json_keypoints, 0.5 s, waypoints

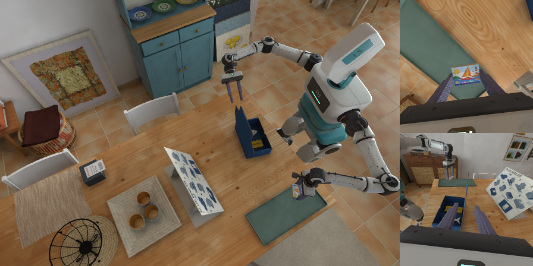R 565 -144 276, -1 89 -46, 100 0 -3, 50. L 360 434 96, 0 0 -100, -36 -93 0, 77. Base. Camera 976 694 1429, -10 -49 -86, -97 22 -1
{"right": {"points": [567.0, -250.8, 331.2, 530.2, -144.4, 276.8, 600.3, -144.2, 275.0]}, "left": {"points": [360.2, 434.4, 216.1, 343.2, 389.0, 96.0, 377.8, 479.9, 96.2]}, "base": [0.0, 0.0, 0.000]}

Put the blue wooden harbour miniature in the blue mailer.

{"right": {"points": [567.2, -250.9, 331.1, 530.4, -144.5, 276.7, 600.5, -144.3, 274.8]}, "left": {"points": [438.1, 249.3, 246.1, 428.0, 203.7, 125.9, 448.2, 295.9, 126.3]}, "base": [-0.1, 0.0, 0.000]}
